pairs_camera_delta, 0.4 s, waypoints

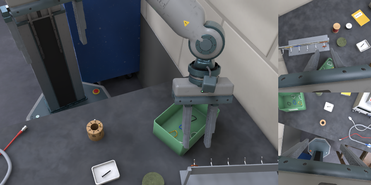R -201 -110 633, -1 64 77, -86 39 -33, 128. L 144 124 656, 1 90 43, -100 3 -3, 42. Camera 1623, 1 -64 -77

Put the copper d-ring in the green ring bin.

R: position x=+0 y=+0 z=+0 rotation rx=-0.1 ry=+0.0 rz=+0.0 | L: position x=+1 y=+73 z=+35 rotation rx=+0.1 ry=-0.3 rz=-0.4
